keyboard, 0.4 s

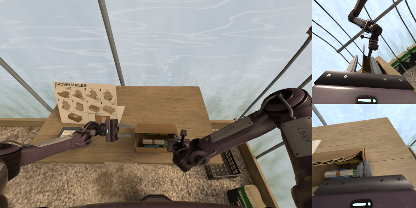R 112 655 323, 2 62 79, 100 2 -3, 2. L -132 577 314, 98 -13 -12, 0 68 -73, 36. Base. Head 0 49. Camera 1616, 0 76 65, 100 0 0

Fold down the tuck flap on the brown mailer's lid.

R> z20 L> d29 r3 s3 i2 e1 x36
